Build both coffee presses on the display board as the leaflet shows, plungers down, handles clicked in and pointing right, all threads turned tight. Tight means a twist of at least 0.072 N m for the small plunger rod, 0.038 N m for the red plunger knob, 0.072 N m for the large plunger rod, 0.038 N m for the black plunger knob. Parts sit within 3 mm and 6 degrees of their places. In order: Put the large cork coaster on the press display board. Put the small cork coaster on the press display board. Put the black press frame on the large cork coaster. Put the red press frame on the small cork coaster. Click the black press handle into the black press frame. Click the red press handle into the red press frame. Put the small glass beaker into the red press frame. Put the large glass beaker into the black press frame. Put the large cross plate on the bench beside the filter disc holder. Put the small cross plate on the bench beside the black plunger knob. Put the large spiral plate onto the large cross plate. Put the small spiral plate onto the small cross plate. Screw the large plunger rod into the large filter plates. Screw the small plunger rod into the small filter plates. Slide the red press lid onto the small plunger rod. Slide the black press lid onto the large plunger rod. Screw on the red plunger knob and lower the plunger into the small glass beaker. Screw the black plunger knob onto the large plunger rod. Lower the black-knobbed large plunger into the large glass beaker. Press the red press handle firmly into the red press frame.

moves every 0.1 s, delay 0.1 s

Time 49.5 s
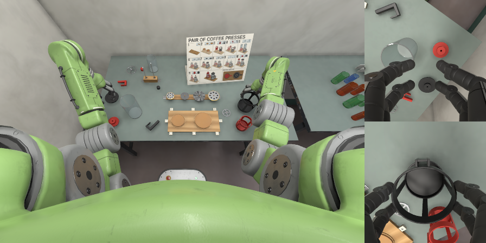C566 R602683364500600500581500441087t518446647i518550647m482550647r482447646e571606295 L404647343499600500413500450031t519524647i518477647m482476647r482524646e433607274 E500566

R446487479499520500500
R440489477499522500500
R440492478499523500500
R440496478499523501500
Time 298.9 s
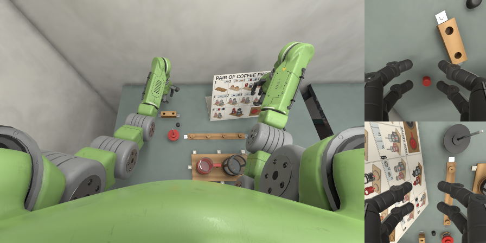C566 R591649342500600500499500400037t518474646i518527646m482527646r482473646e560603273 L470688370500600500462500408038t518527647i518473647m482473646r482527647e458624293 E500566

L453517512500471501500
L464513509500478500500
L480507504501488500500
hold
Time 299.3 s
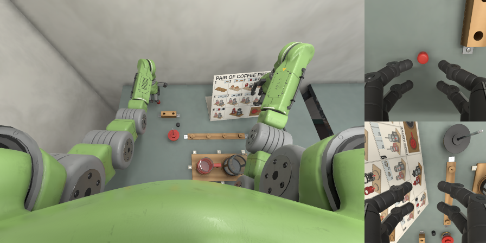C566 R591649342500600500499500400037t518474646i518527646m482527646r482473646e561603273 L453695375500600499499499400038t518527647i518473647m482473646r482527647e450622298 E500566

hold
L501498499
L500501499500500500500
L499510500
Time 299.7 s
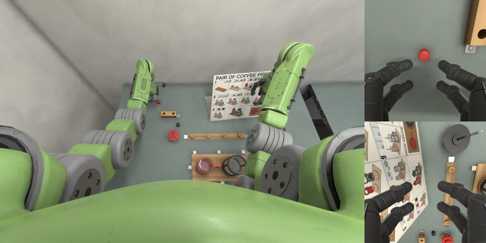C566 R591649342500600500499500400037t518474646i518527646m482527646r482473646e560603273 L452695375500600500500500400038t518527647i518473647m482473646r482527647e449622299 E500566

L498520501
L498526501
L499526501
L500520499
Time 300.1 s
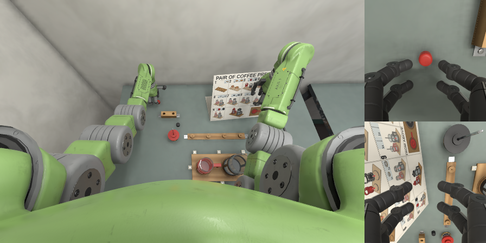C566 R591649342500600500499500400037t518474646i518527646m482527646r482473646e561603273 L452704376500600499500499400038t518527647i518473647m482473646r482527647e449619301 E500566

L500513498
hold
hold
hold
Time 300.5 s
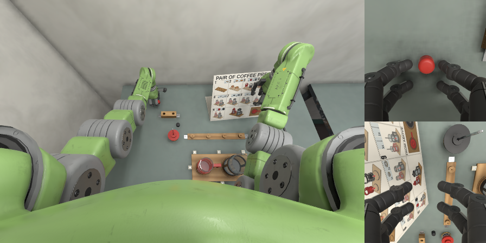C566 R591649342500600500499500400037t518474646i518527646m482527646r482473646e560603273 L452709376500600500500500400038t518527647i518473647m482473646r482527647e449616305 E500566

Lt500497500i500503500m500503500r500497500
Lt500491500i500509500m500508500r500491500
Lt500487500i500512500m500512500r500488500
Lt500488500i500512500m500512500r500487500
